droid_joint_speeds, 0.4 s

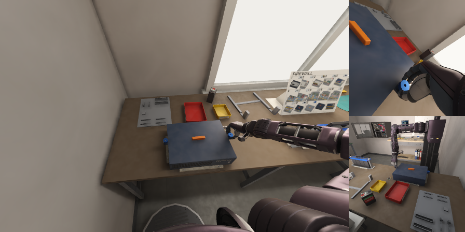R joints 110 85 -147 106 49 -21 45, 416 -394 103, 0 0 -100, 100 8 0, 21, tips 13 22 105, 20 56 105, 6 55 106, -8 34 56, -18 33 50. Torso joints 757. Base. Head -12 48. Camera 127 -20 657, 66 -14 -74, -21 -98 0

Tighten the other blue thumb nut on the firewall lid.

[-0.31, -0.01, 0.33, 0.22, -0.72, -0.55, 1.24, 0.94, 0.002, 0.019, -0.007, -0.002, -0.005, -0.002, 0.000, -0.007, -0.004, 0.000, 0.000, -0.005, 0.000, 0.000, 0.000, -0.006, 0.000, 0.000, 0.000, 0.00, 0.00]
